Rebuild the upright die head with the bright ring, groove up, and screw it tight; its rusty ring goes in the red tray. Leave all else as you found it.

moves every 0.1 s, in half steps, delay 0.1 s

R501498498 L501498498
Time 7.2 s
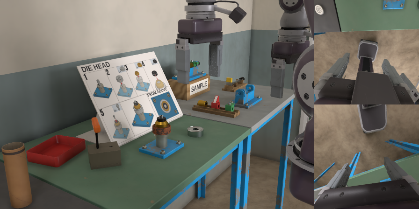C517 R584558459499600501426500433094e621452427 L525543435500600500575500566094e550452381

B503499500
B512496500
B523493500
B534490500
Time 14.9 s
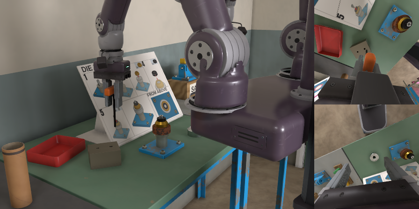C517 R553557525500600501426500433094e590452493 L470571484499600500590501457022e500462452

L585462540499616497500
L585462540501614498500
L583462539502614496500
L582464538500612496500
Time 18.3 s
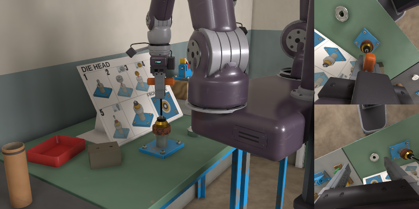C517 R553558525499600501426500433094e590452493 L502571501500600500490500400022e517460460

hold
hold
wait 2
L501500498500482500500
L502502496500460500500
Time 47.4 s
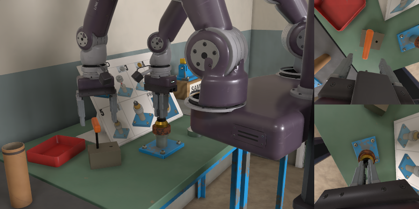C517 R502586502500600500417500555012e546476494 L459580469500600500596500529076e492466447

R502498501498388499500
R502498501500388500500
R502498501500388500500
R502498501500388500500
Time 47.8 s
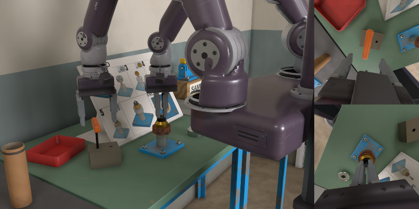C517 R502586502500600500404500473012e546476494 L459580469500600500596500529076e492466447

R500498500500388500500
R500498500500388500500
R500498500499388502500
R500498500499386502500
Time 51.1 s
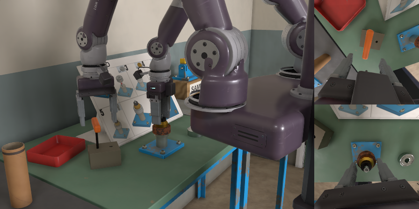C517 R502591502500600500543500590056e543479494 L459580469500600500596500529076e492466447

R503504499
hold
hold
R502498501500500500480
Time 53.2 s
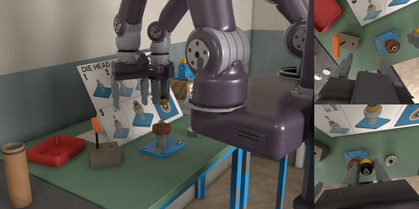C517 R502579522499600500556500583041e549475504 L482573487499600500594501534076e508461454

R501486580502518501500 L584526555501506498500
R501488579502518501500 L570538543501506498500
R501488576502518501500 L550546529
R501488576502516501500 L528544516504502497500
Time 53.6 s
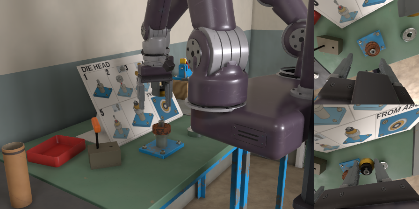C517 R502577540499600499567501574041e550477513 L499579499499600499595501530076e515465463

R500488572503516499500 L511538505
R500490560503514499500 L503522499
R500492549502510501500
R501492534500508500500
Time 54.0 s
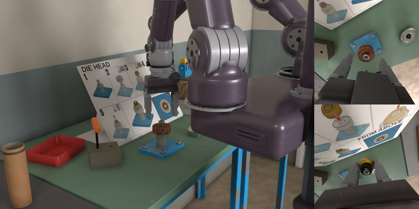C517 R502575556500600500576500565041e550482521 L503587502500600500596500529076e515470469

R502494523500506500500
R501496512502504501500
hold
hold
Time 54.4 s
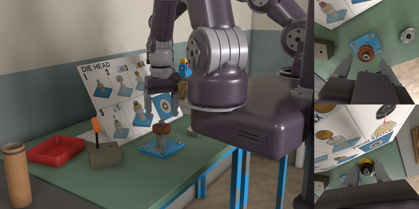C517 R502574561500600500578500562041e550484524 L503587502500600500596500529076e515470469

hold
hold
hold
L499500497
R499496497
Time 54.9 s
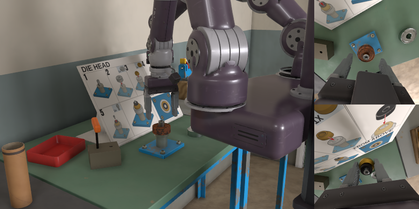C517 R502574562499600500579500562041e550484524 L503587502500600500596500529076e515470469

hold
hold
hold
L501512498499500502500
L501526498
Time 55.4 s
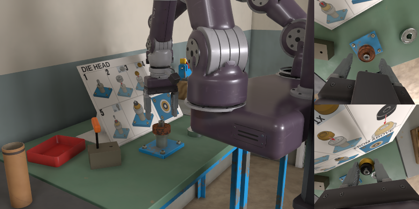C517 R502574561499600500579500562041e550484524 L502587501500600500596500529076e514470469

L501538498
L501542498
L501536498
L501526498
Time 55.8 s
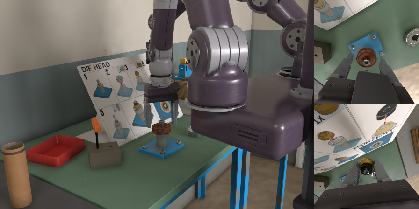C517 R502574562499600500579500562041e550484524 L502595502500600500596500529076e513476473

L501512498
hold
R502498496
hold
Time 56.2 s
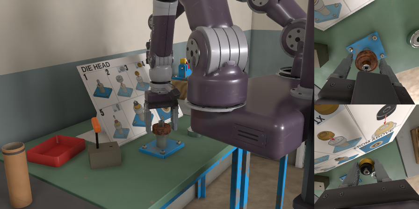C517 R502574561499600500579500562041e550484524 L502599502500600500596500529076e512478475

L501498498500500500472
R501496498
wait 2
L501496498
L501482498
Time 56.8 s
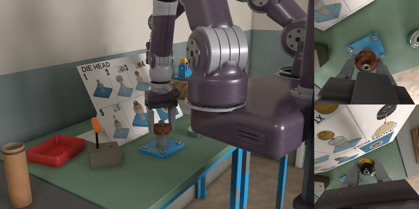C517 R502574561499600500579500562041e550484524 L502599502500600500596500529059e512478475

L501464498
L501452498
L501448498
L498450499
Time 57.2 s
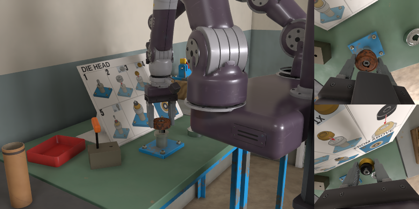C517 R502574561499600500579500562041e550484524 L502593502500600500596500529059e513474472

L491448500
L477454497500502500500
L457462497500504500500
L430470497500506500500
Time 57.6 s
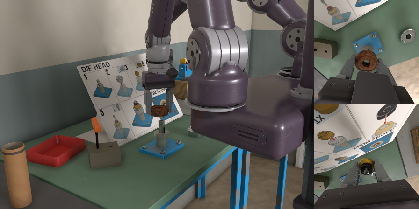C517 R502574561499600500579500562041e550484524 L500583501500600500596500528059e514468466

L409478495500506500500
L398482494500508500500
L394482493501508503500
L393488490501508503500
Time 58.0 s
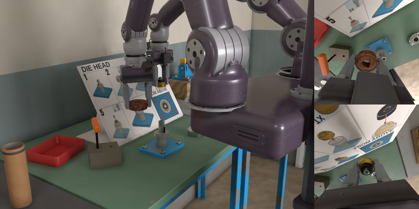C517 R501574561499600500579500562041e550484524 L481578501501600500597499524059e505468463

L396494489
L394500488499496502500
L395508486501488503500
L396516485501482503500
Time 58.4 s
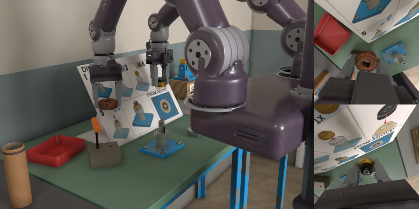C517 R501574561499600501579500562041e550484524 L458577499501600500598499522059e493473462

L399520484501480503500
L400526482501480503500
L404534482501482503500
L423542484501484503500
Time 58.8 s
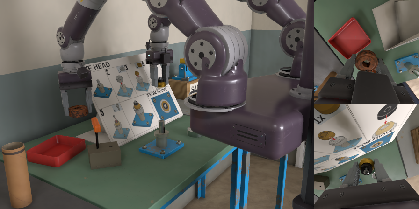C517 R501574561499600500579500562041e550484524 L438581496501600500594499533059e479484461

L443550490501486503500
L463556493
L480556495
L492548498
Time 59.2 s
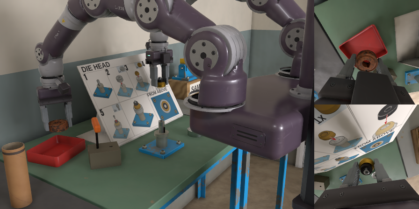C517 R501574561499600501579500562041e550484524 L421593493501600500590499544059e470498461

L500538500
L503518499
L504502500
hold
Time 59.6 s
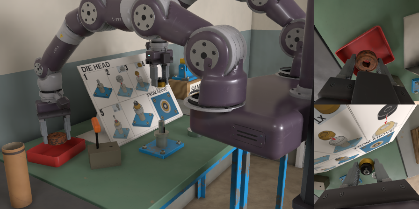C517 R501574561500600500579500562041e550484524 L420602492500600500590500544059e468505462

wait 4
L504494500
hold
hold
hold
L503512499
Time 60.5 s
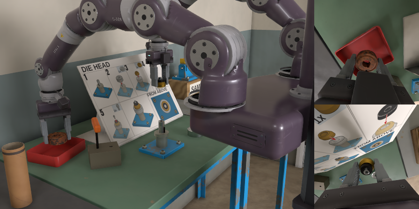C517 R501574561499600500579500562041e550484524 L420602493500600500590500544059e468505462

L503530499
L504538497
L503536499
L503526499
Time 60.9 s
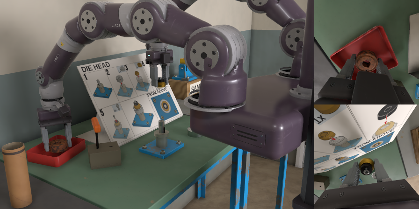C517 R501574561499600500579500562041e550484524 L420608493500600500590500544059e467510462

L505514498
L504502497
hold
hold
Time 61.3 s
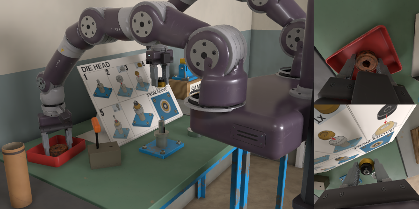C517 R501574561499600500579500562041e550484524 L420613493500600500590500544059e467513463

hold
L503496499
hold
hold
hold
L503494499
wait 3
L503498499500500500511
hold
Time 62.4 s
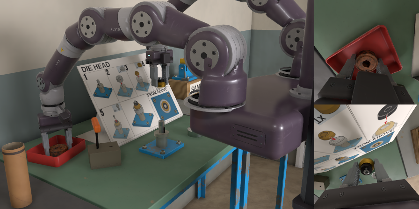C517 R501574561499600500579500562041e550484524 L420613493500600500590500544059e467513462

hold
hold
L503494499
L503478499
L504460500
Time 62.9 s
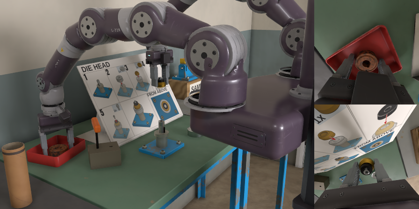C517 R501574561499600500579500562041e550484524 L420612493500600500590500544070e466513463

L504446500
L509438500
L523438503498504499500
L541444507498512499503
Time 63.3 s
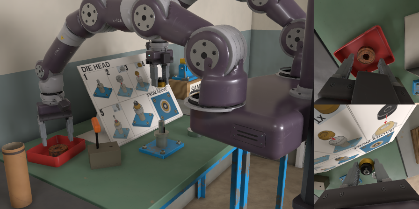C517 R501574561500600500579500562041e550484524 L420602493500600501590500544070e468505462

L570456512498520499500
L592466516500526500500
L604472520500530500500
L607474519499530497500
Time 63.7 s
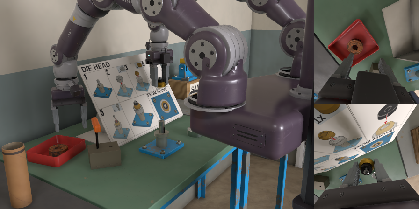C517 R501574561500600500579500562041e550484524 L434593495499600500595501531073e477491463

L605476518499530497500
L605478518499530497503
L607480519499530497500
L607482523501530498500
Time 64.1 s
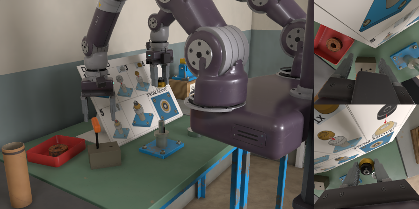C517 R501574561500600500579500562041e550484524 L456588500500600500600501509076e489480465

L605486527501530498500
L606490530499526497500
L604496533499504497500
L602500537501482498500
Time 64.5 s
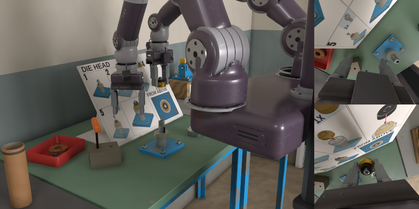C517 R502574561500600500579500562041e550484524 L479585506500600500599500487076e503474468

L599504540501468498500
L597508543501462498500
L597514548501460498500
L596518549501460498500
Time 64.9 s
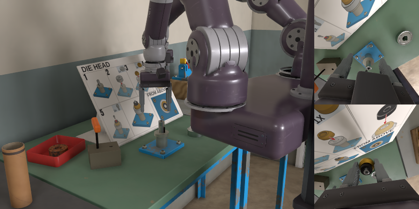C517 R502574561499600500579500562041e550484524 L498585513500600500600500504076e514474474

L593518550501460498500
L592520549501460498500
L587528545501460498500
L575538539501462498500
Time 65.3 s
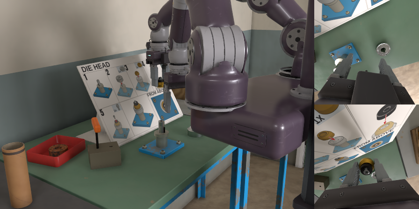C517 R502574561499600500579500562041e550484524 L520590526500600499593501538076e526480481

L551548527501476498500
L531552515
L515548505
L505540498
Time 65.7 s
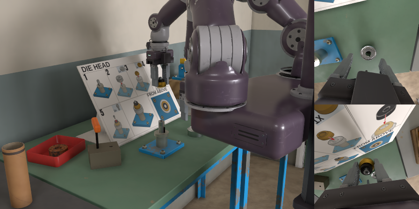C517 R502574562499600500579500562041e550484524 L532600532500600499584501554076e532490488

L502522496
hold
L501498498
hold
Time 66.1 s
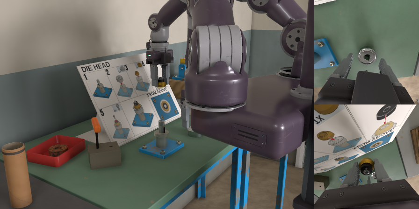C517 R502574561499600500579500562041e550484524 L533605532500600499584500554076e532494490

hold
hold
L499498497
L497500496
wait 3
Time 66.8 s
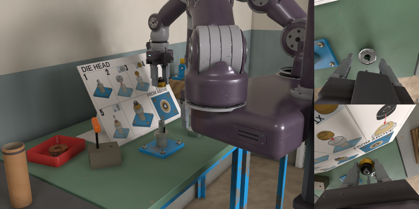C517 R502574561499600500579500562041e550484524 L532605532501600499584500554076e532494490

L504508497502504501500
L505520498502506501500
L503526499
L501526498500502500500
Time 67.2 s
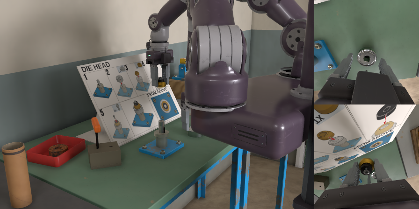C517 R502574561499600500579500562041e550484524 L533609533500600500586500552076e533495491

L501522498
L500518496
L500512496
hold
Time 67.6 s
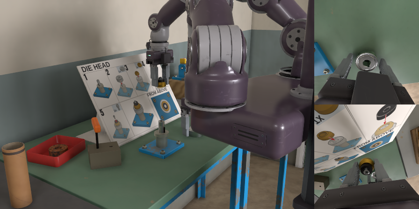C517 R502574562499600500579500562041e550484524 L533614532500600500586500551076e533500492

hold
hold
L501498498502500501472
hold
hold
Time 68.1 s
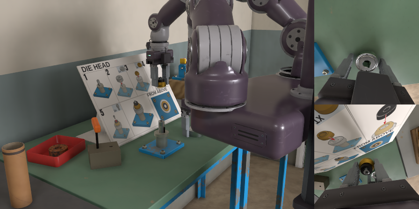C517 R502574561499600500579500562041e550484524 L533614533500600500586500551059e533500492

hold
L499486497500500500500
L499468497
L495448493500502500500
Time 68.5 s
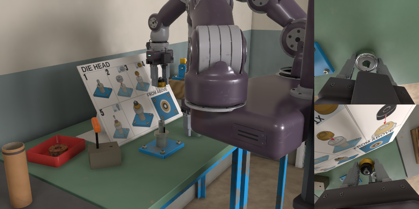C517 R502574562499600500579500562041e550484524 L533612533500600500586500551058e533500492

L485436481500508500500
L471430468500514500500
L455428451500520500500
L443432439500522500500
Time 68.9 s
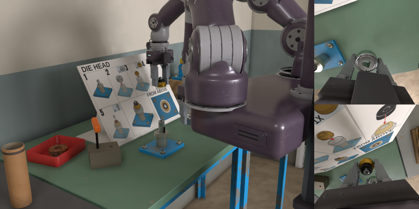C517 R502574562499600500579500562041e550484524 L528599528500600501590500544059e531488487

L437438433499518502500
L433444432497514501500
L432450429497508501500
L434462430499504502500
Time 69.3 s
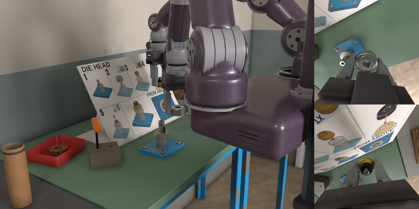C517 R502574561499600500579500562041e550484524 L514587513500600501595500532059e523474475

L441476435499504502500
L455496451
L477518475
L494524490
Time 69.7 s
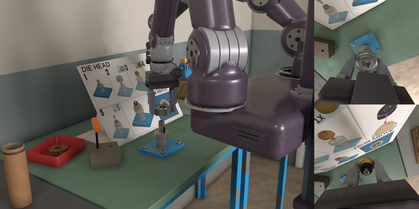C517 R501574561499600500579500562041e550484524 L503584502500600501595500530059e516468466

hold
L502498496500502500500
hold
hold
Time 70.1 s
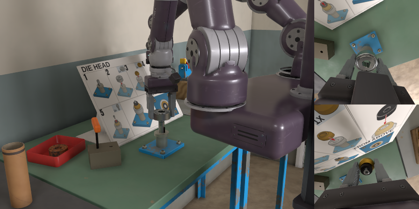C517 R502574561499600500579500562041e550484524 L502587501500600500596500530059e515470468

L501500498
L501504498
L501506498
L501508498500502500500
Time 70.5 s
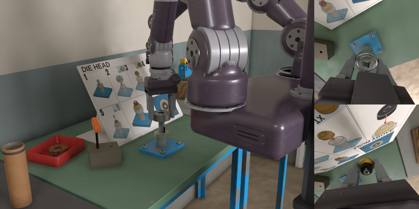C517 R501574561499600500579500562041e550484524 L502588501500600500596500530059e515471468

L501508498
L501506498
L501506498
L502508496
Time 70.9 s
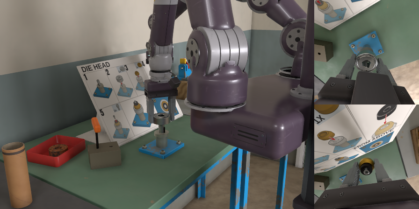C517 R502574561499600500579500562041e550484524 L502591501500600500596500529059e514472470

L502508496
L502506496
L502506496
L502508496
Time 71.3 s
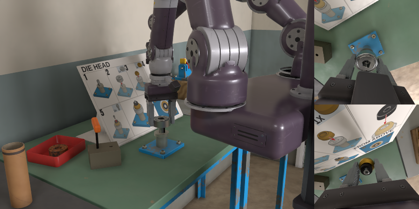C517 R502574561499600500579500562041e550484524 L502593501500600501596500529059e514474471

L500508496
L500508496
L502508496
L502508496
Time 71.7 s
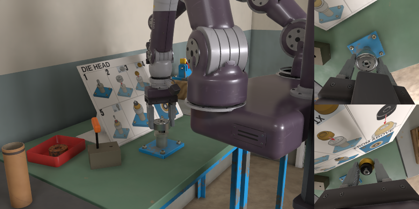C517 R502574561499600500579500562041e550484524 L502596501500600501596500529059e513476472

L500508496
L500506496
L502506496
L502508496
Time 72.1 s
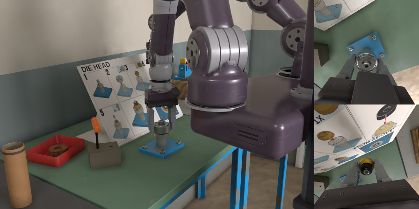C517 R502574562499600500579500562041e550484524 L502598501500600501596500529059e513478473

L500506496
hold
hold
L501496498
hold
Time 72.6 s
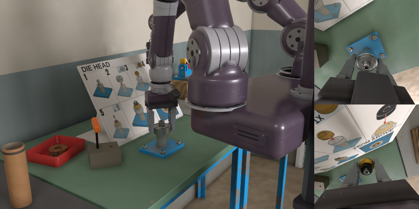C517 R502574561499600500579500562041e550484524 L502599501500600500596500529059e512479474

hold
hold
hold
L501498498500500500513
hold
